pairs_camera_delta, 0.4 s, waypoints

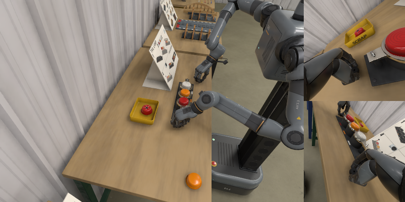R 335 -144 1278, -3 74 67, -89 29 -36, 18, tips 17 29 123, 25 64 124, 6 64 124, -13 40 64. L 147 122 981, -4 74 67, 100 0 5, 18, tips 17 -31 123, 25 -65 124, 6 -65 124, -13 -41 60. Base. Camera 767, 3 -74 -68

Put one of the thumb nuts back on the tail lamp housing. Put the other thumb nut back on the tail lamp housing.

R: position x=-26 y=-30 z=-21 rotation rx=+0.1 ry=+7.4 rz=+7.0 grip=-15 thumb thumb_x=+0 thumb_y=+9 thumb_z=-2 index index_x=+0 index_y=-4 index_z=-1 middle middle_x=+0 middle_y=-5 middle_z=-2 ring ring_x=+0 ring_y=+0 ring_z=-5 | L: position x=+3 y=-28 z=-16 rotation rx=+0.2 ry=+1.0 rz=+0.4 grip=-15 thumb thumb_x=+1 thumb_y=-11 thumb_z=-3 index index_x=-1 index_y=+7 index_z=-2 middle middle_x=+0 middle_y=+6 middle_z=-2 ring ring_x=+0 ring_y=-1 ring_z=-3 | base forward=+0 left=+0 turn_left=+0.0
